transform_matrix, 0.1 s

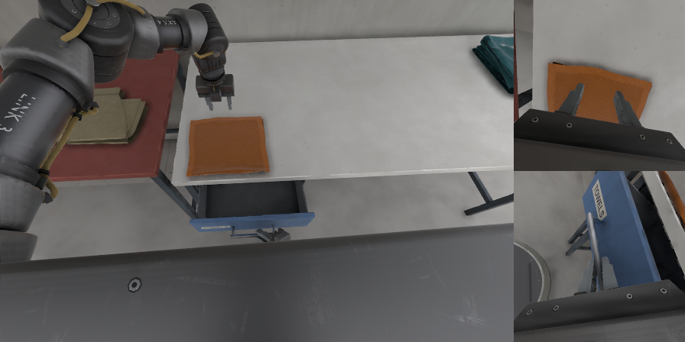R 262 -27 699, 59 60 -54, 69 -2 73, 12. L 671 80 902, 14 0 -99, -2 -100 0, 55. Base. Camera 116 -5 1447, 47 -4 -88, -7 -100 0
right matrix: -0.425 0.688 0.589 0.262 0.802 -0.016 0.597 -0.027 0.420 0.726 -0.544 0.699; gripper: 0.012
left matrix: 0.990 -0.022 0.138 0.671 -0.021 -1.000 -0.003 0.080 0.138 0.000 -0.990 0.902; gripper: 0.055
base: 0.000 0.000 0.000

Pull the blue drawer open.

right matrix: -0.425 0.695 0.580 0.241 0.797 -0.018 0.604 -0.025 0.430 0.719 -0.546 0.699; gripper: 0.000
left matrix: 0.990 -0.022 0.139 0.670 -0.021 -1.000 -0.003 0.080 0.139 0.000 -0.990 0.903
